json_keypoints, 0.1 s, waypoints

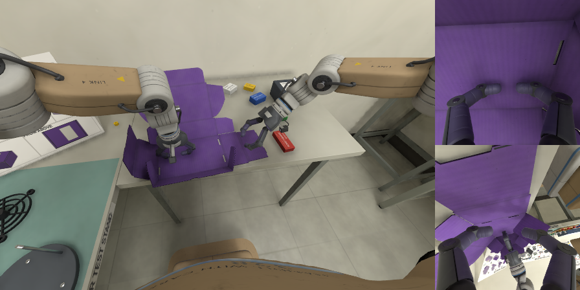R 447 -154 856, -11 69 -72, -97 7 21, 46, tips 0 -31 130, 0 31 131. L 462 79 798, 16 1 -99, -8 100 0, 22, tips 0 21 126, 0 -17 127. Base. Head -9 50. Camera 106 -13 1274, 63 -9 -77, -15 -99 0
{"right": {"points": [460.2, -236.0, 941.9, 479.1, -155.8, 848.8, 415.3, -151.2, 862.8], "thumb": [0.0, -31.5, 130.0], "index": [0.0, 30.7, 130.7]}, "left": {"points": [442.2, 77.0, 916.5, 459.9, 99.6, 798.1, 463.3, 57.8, 798.0], "thumb": [0.0, 21.2, 126.4], "index": [0.0, -17.3, 126.9]}, "base": [0.0, 0.0, 0.000], "head": [-0.150, 0.881]}

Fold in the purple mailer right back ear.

{"right": {"points": [492.3, -245.0, 942.2, 521.5, -167.7, 849.3, 457.3, -159.6, 858.9], "thumb": [0.0, -31.5, 129.9], "index": [0.0, 31.1, 130.9]}, "left": {"points": [441.8, 76.5, 910.6, 459.0, 101.2, 792.0, 462.7, 53.1, 792.3], "thumb": [0.0, 22.2, 129.4], "index": [0.0, -20.5, 130.1]}, "base": [-0.1, 0.6, 0.001], "head": [-0.132, 0.876]}
